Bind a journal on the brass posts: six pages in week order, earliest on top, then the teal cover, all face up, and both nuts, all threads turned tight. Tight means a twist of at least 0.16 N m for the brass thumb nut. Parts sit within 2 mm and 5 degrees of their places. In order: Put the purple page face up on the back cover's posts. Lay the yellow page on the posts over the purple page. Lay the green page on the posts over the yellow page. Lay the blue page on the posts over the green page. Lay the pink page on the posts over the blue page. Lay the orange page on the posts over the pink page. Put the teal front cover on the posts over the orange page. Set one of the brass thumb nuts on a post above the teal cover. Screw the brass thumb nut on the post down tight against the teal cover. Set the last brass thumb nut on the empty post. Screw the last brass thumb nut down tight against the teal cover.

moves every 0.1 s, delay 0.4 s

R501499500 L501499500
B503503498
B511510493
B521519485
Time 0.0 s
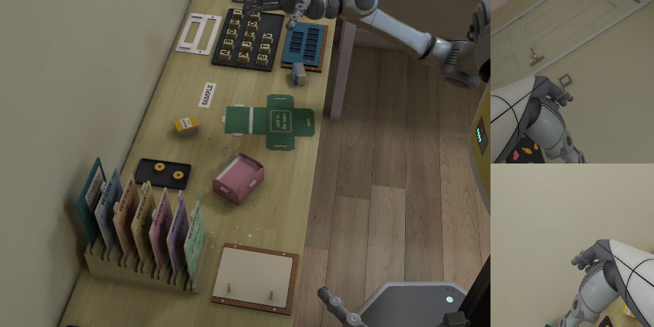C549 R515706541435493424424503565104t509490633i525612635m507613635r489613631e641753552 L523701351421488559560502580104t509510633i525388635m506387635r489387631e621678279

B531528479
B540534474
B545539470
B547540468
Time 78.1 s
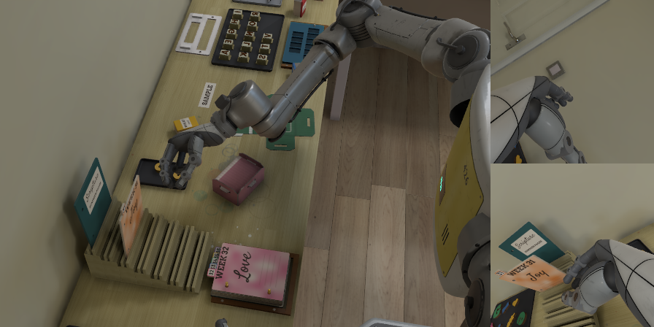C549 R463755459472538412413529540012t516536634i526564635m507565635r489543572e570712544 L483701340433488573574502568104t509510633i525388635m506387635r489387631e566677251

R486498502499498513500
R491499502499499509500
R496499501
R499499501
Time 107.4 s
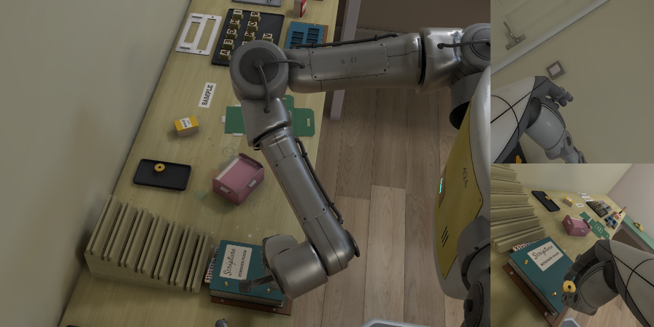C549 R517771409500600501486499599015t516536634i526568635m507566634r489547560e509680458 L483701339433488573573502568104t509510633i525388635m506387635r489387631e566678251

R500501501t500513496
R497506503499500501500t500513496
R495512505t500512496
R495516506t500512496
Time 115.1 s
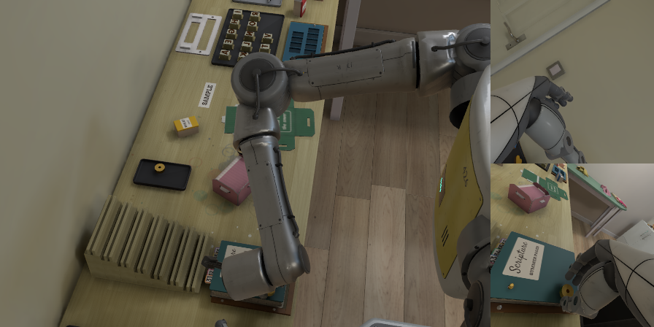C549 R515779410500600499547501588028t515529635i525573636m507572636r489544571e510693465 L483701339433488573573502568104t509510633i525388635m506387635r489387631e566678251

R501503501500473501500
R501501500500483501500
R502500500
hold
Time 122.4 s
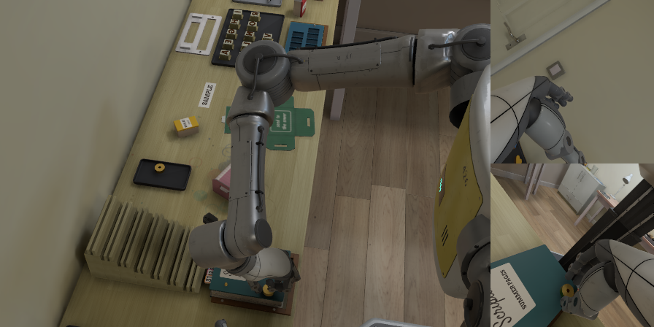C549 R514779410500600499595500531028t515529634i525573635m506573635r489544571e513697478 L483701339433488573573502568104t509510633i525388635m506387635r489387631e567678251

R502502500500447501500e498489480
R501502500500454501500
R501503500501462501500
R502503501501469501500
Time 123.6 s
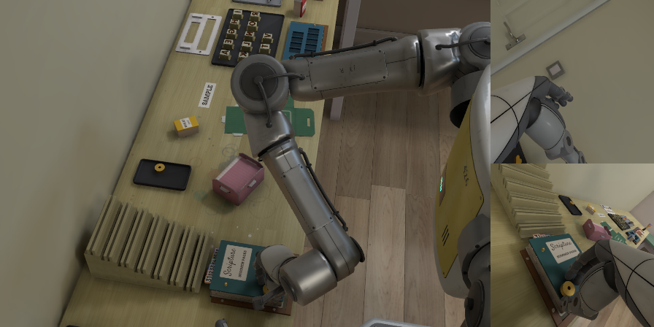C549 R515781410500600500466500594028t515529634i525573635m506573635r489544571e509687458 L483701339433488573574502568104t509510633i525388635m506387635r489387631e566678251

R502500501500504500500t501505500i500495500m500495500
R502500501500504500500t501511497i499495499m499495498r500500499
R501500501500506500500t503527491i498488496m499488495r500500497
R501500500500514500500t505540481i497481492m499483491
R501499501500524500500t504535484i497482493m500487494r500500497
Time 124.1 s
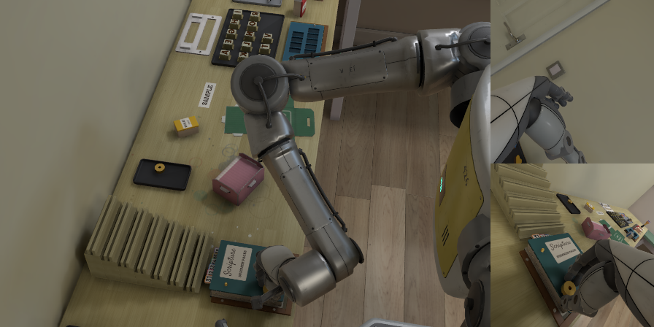C549 R515781410499600500468500595023t515531635i525570635m507570636r489544571e510687458 L483701339433488573573502568104t509510633i525388635m506387635r489387631e566678251

R500499501499536500500t503531487m500488495r500500497
R500499501499546500500t502522492i498487496m500492497r500500497
R500499501500552499500t502521492i498488496r500500497
R501500501500552499500t501520493m499493497r500501497
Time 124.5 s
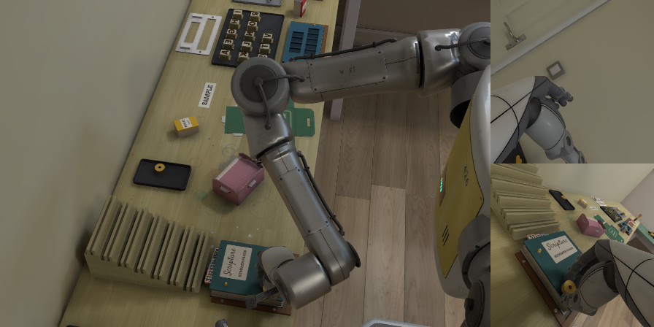C549 R515781410499600500480500598015t516535634i526568635m506565634r489544569e510689458 L483701339433488573573502568104t509510633i525388635m506387635r489387631e566678251

R500500501499552500500t501517494i498490497m500494498r500501497
R501499502499552500500t501515495i499491497m500495498r500501497e504509528
R501499502499553500500t500515495
R501499502499553500500t501516495r500501498
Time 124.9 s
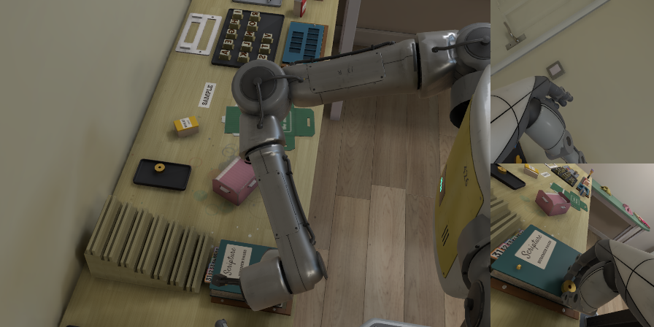C549 R515781410500600500542500591015t516535634i526568635m507565634r489544565e511695462 L483701339433488573573502568104t509510633i525388635m506387635r489387631e566678251

R501499502499552500500t501518494i498490497e511508543
R501499502499552500500t501519494i498489497m500494498r500502499
R501499502499553500500t501520494e516505547
R501499502499553500500t501520494
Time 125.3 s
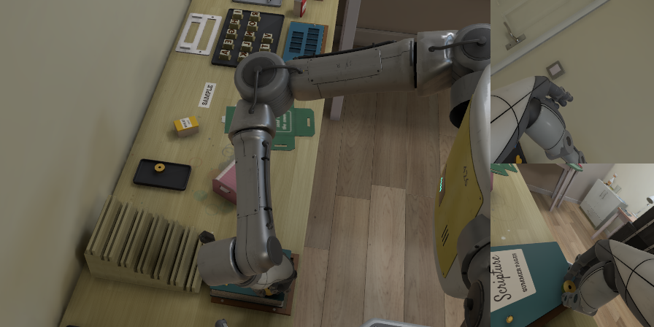C549 R515781410499600500589500545016t516535634i526568635m507565634r489545562e513699474 L483701339433488573574502568104t509510633i525388635m506387635r489387631e567678251

R502500502499552500500t501518494i498490497
R502500503499552501500t500511497i498493498m500497499
R502500502499552501500t500507498i498496499m500499499
R503500502499553501500t500507498
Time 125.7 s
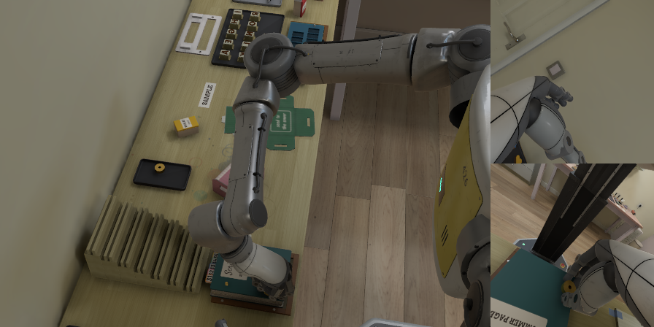C549 R514781410500600501592501461015t516535634i526567635m507565635r489547560e518702493 L483701339433488573574502568104t509510633i525388635m506387635r489387631e567677251

R504500501498552501500t500508498i499494499m500497499e546550529
R504500500498552501500t500511497i499493498m499495499e554568517
R503499500499553502500t501515495i498491497m499494498e556574501
R502499500500553502500t500512496i498493497m500496498
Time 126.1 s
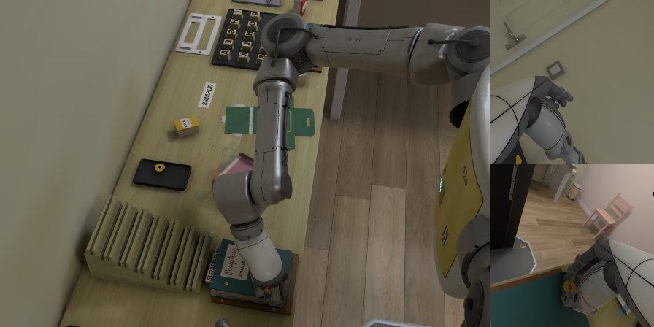C549 R514781410500600502539501408016t516535634i526568636m507566635r489547560e527704511 L483701339433488573574502568104t509510633i525388635m506387635r489387631e567677251

R502499499500553502500t500509498i499493498m500498499
R502499499500553502500t500511497i499492498m500497499
R501499499500553502500t501517495i498489497m500494498
R501499499501551501500t501519493e524544442
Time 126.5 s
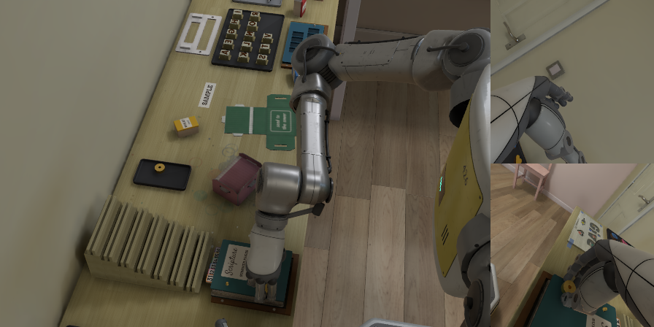C549 R515782411502600500473501404016t516535634i526568636m507566635r489547560e547728518 L483701340433488573574502568104t509510633i525388635m506387635r489387631e567677251

R502499499501542501500t501518495
R502499500501533501500t501516495i498491497
R501499500501528501500t500512497i499493498m500496499e506514462
R501499500502525501500t500512497m500497499
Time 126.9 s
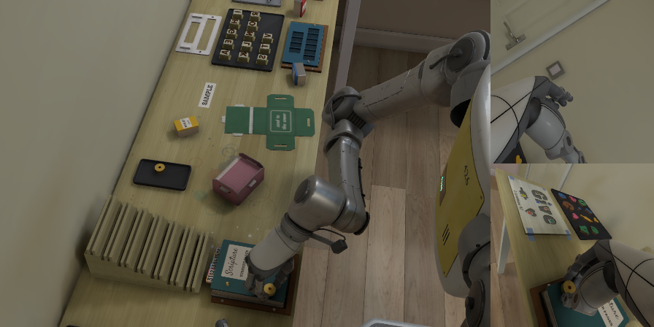C549 R515782410501600499409500459016t516534634i526567636m507565635r489547560e565754503 L483701339433488573574502568104t509510633i525388635m506387635r489387631e567677251

R501499500502516501500t500511497
Rt500510497i499494498m500498499
R501499500t500509497
Rt500508498i499495499m500498499r500499500
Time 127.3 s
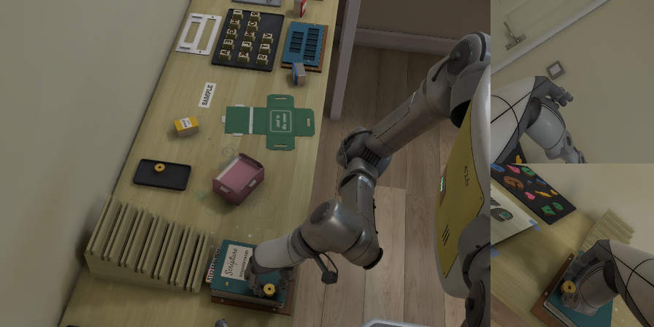C549 R515782410500600498401500511016t516534634i526567635m507565635r489547560e571764484 L483701339433488573573502568104t509510633i525388635m506387635r489387631e566678251

Rt500506498i499496499m500499499
R501498500t500502500i500499500m500499500r500500501
R501497500500498500500t500499500i500501500m500500501r500501500
R501496500500489500500m500501500
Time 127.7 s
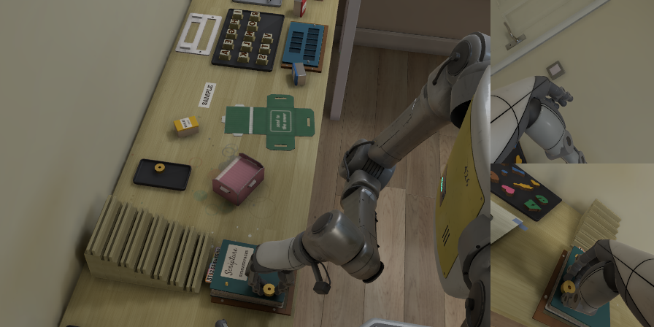C549 R515782410500600500403500525016t516534634i526568636m507565635r489547560e572766479 L483701339433488573573502568104t509510633i525388635m506387635r489387631e566678251

R501495501500477500500i500501500
R501495501499463500500t500499500m500501499e485480547
R501495501499453500500t500497500i500503500m500503500e480469560
R501495502499448500500t499495500i500504500m500506500r500498503e476459562
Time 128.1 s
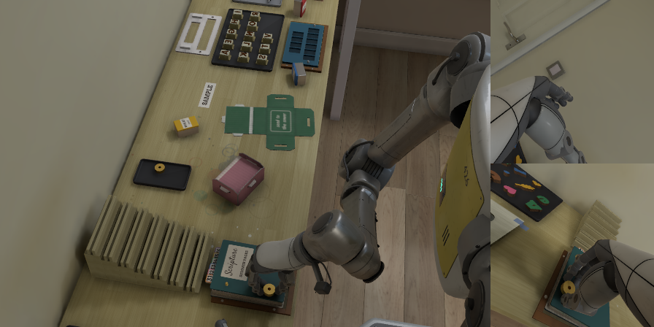C549 R515781410500600500402500522019t516533635i527569636m507566636r489547561e572766479 L483701339433488573574502568104t509510633i525388635m506387635r489387631e566678251

R502495501499447500500t500497500i499503500r500499505e473451557
R501496501499446500500m500503500r500499506
R501498501499447500500r500499506
R501499502499447499500r500498505
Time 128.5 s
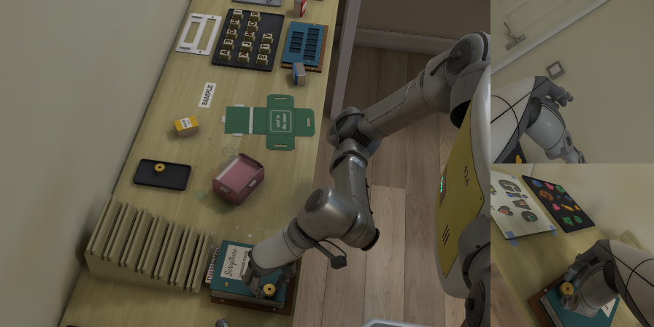C549 R515780410500600501406500466023t515531634i526571636m507569635r489547560e566758496 L483701339433488573574502568104t509510633i525388635m506387635r489387631e566678251

R500498502499447499500r500498504
R499497501499447499500e446424496
R499498501499447499500r500499502
R499498501500447499500r500500501e456452467
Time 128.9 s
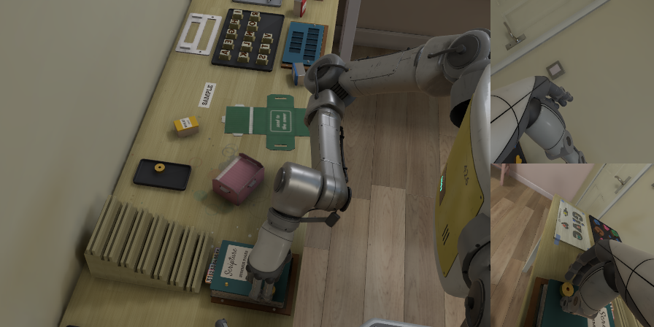C549 R515779410499600501457501410029t515528634i526573636m507573635r489545568e552736516 L483701339433488573573502568104t509510633i525388635m506387635r489387631e567677251

R500498500500447499500
R502497499500446498500
R502497499500446498500
R502498499500446499500
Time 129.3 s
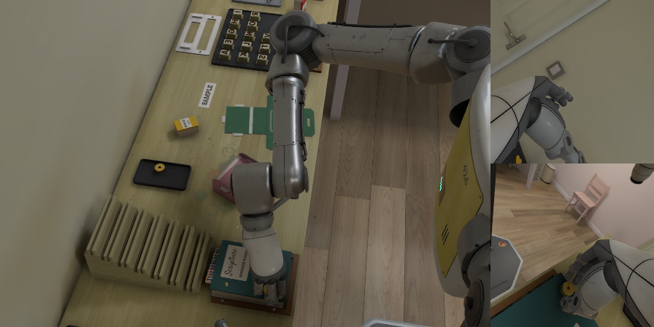C549 R514779411498600501533501405029t515528634i526573636m507573635r489543571e531706515 L483701339433488573573502568104t509510633i525388635m506387635r489387631e567678251

R501499499501446500500e481496448
R501500500501446500500
R501499500502446500500e487492451
R502499500502447500500
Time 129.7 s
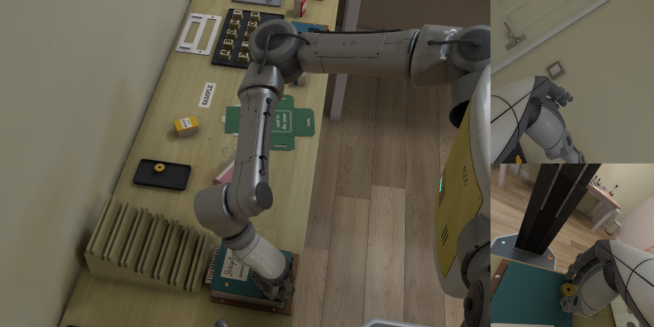C549 R514779410499600499589500455029t515528634i526573636m507573635r489544571e519700498 L483701339433488573573502568104t509510633i525388635m506387635r489387631e567677251

R502499500501447501500e492490459
R502500500501446501500
R501499500501446501500
R502501500501446501500
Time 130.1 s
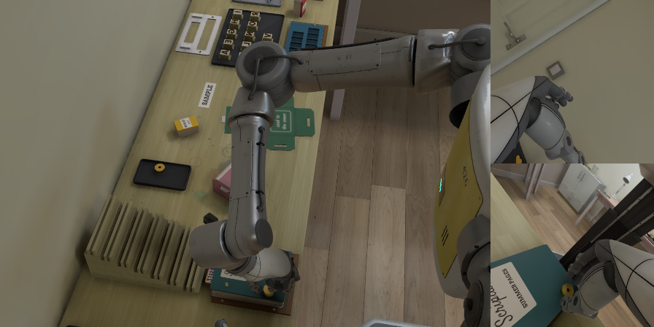C549 R515779410500600499595501531029t515528634i526573636m507573635r489544571e513698479 L483701339433488573573502568104t509510633i525388635m506387635r489387631e567678251

R502502501501448501500e497487480
R502503501501454501500
R502503500501462501500
R502503500500469500500e498482486
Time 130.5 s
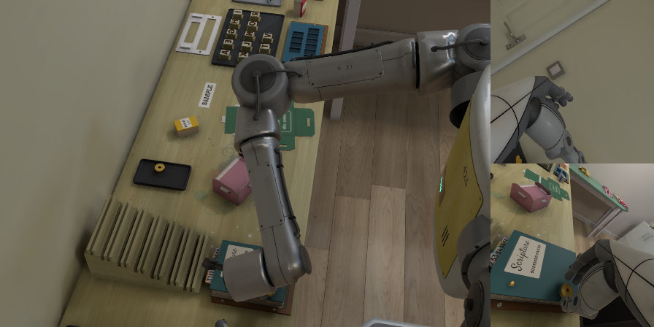C549 R515779410500600499546501589029t515528634i526573636m507573635r489544571e511694465 L483701339433488573573502568104t509510633i525388635m506387635r489387631e566678251

R501502501500474500500e498478485
R501501501500484500500
hold
hold
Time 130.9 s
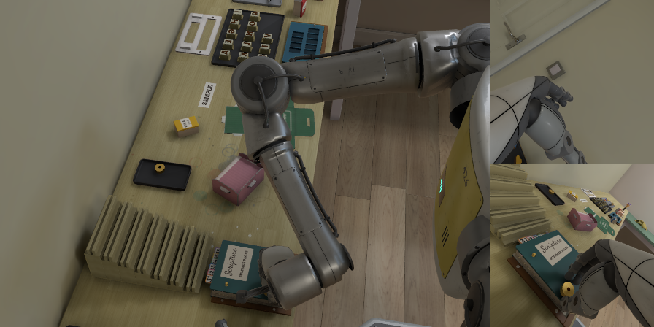C549 R515781410500600500484500599029t515528634i526573636m507573635r489544571e510689459 L483701339433488573573502568104t509510633i525388635m506387635r489387631e566678251

hold
R501500501500502501500t501504500i500495500m500497500
R501500501500503501500t501506500i500493500m500495500
R501500501500503500500m500495500
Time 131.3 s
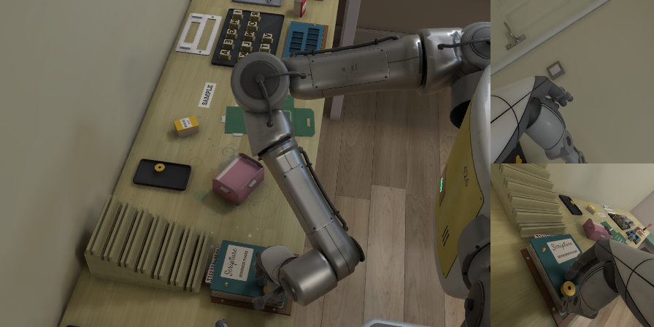C549 R515781410500600500465500594029t515528634i526573636m507573635r489544571e509683456 L483701339433488573573502568104t509510633i525388635m506387635r489387631e566678251

R501500501500504500500t500500499m500495500
R501500501500505500500t501510497i499495498m500497498r500500499
R501500501500507500500t502522493i498490496m499493496r500500497
R501500500499514500500t503532488i498485494m499489494
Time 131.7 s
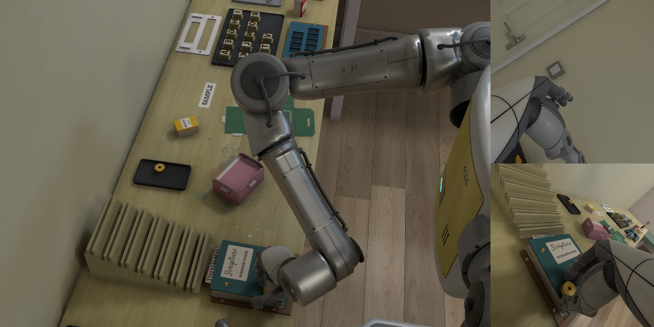C549 R515781410500600500468500595022t515531635i526568636m507570635r489544571e509683455 L483701339433488573574502568104t509510633i525388635m506387635r489387631e566678251

R501499500499523500500t504535485i497482493m499486494r500500497
R501499501500536500500t502527490i498486495m500490496r500500497
R500499501500547500500t502522492i497488495m500491496r500500497
R500499501500553500500t502523491i497487495m500490496r500500497
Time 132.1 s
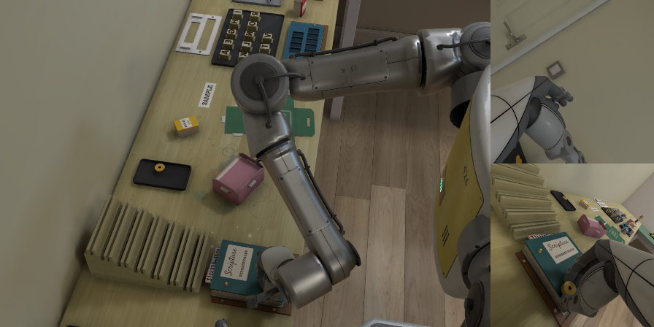C549 R515781410500600500475500597018t516533634i525566635m507566634r489544570e509684456 L483701339433488573573502568104t509510633i525388635m506387635r489387631e566678251

R500499501499554500500t502524491r500501497e502512520
R500499502499554500500t502525490r500501497
R500499502499553499500t502524491r500501497
R501499502499553499500t501523492i498487496m499491496r500501497e505509534
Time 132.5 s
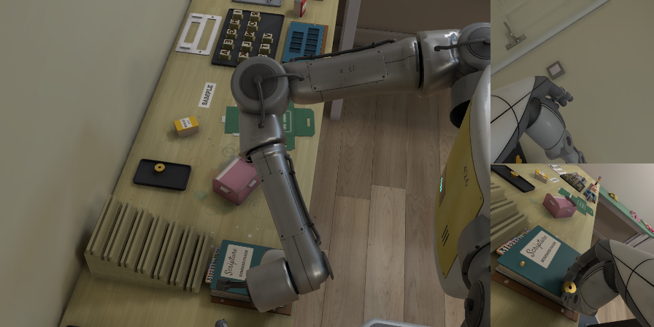C549 R515781410499600500524500597016t516534634i526566635m507567634r489544566e510689458 L483701339433488573573502568104t509510633i525388635m506387635r489387631e566678251

R501499502499553500500t501523492
R501499502499554500500t501521492i498488496r500501499
R501499502499554500500t500520493i498489496m500492497r500501499e512504546
R501499502499553500500t500519493
